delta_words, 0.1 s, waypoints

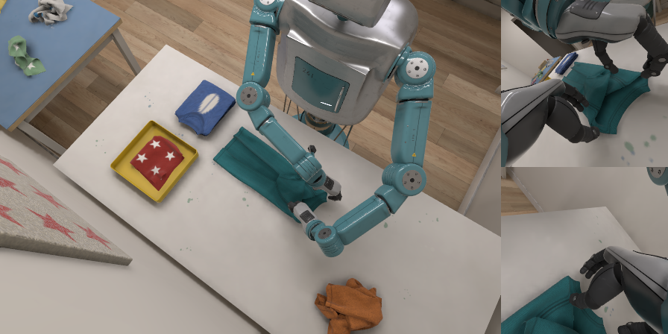R 211 1139 322, -10 99 4, 92 11 -39, 44, tips 15 17 124, 22 77 125, 4 77 125. L 125 1139 233, -6 99 9, 56 10 -82, 45, tips 15 -17 124, 21 -77 125, 4 -77 126. Base. Camera 1196, -4 94 35, 100 5 0

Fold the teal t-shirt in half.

R right 1 down 13 away 1 cw 1 open 1t501499500i500500500m500500500 L left 2 down 14 away 1 tipaway 0 open 1t500500500i500499500m500500500 B500500500
